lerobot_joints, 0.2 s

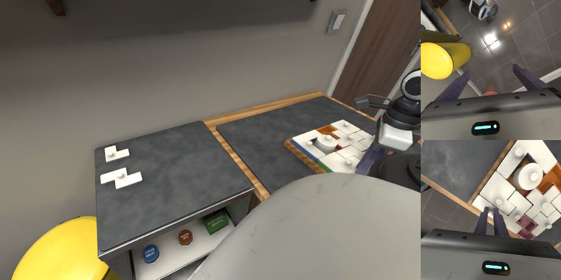R joints 82 146 -89 116 91 -82 143, 56 -614 71, 0 -7 -100, 13 -99 7, 16. L joints 11 111 -11 123 -72 79 -110, 322 416 127, 0 0 -100, -68 73 0, 128. Torso joints 360. Base. Head -48 40. Camera 127 -63 479, 52 -57 -64, -74 -67 0
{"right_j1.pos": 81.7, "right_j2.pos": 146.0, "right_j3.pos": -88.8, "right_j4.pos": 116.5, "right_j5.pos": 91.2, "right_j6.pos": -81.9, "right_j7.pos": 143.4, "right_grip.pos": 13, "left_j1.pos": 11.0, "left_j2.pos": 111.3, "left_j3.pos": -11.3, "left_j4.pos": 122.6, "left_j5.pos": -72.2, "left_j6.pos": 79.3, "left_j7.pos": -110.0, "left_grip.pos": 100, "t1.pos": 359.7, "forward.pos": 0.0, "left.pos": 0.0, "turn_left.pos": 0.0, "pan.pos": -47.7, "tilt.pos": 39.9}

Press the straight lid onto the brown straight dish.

{"right_j1.pos": 81.4, "right_j2.pos": 145.8, "right_j3.pos": -88.4, "right_j4.pos": 116.3, "right_j5.pos": 91.4, "right_j6.pos": -82.6, "right_j7.pos": 143.7, "right_grip.pos": 0, "left_j1.pos": 11.1, "left_j2.pos": 111.4, "left_j3.pos": -11.1, "left_j4.pos": 122.5, "left_j5.pos": -72.0, "left_j6.pos": 79.5, "left_j7.pos": -110.1, "left_grip.pos": 100, "t1.pos": 357.9, "forward.pos": 0.0, "left.pos": 0.0, "turn_left.pos": 0.0, "pan.pos": -47.5, "tilt.pos": 39.9}
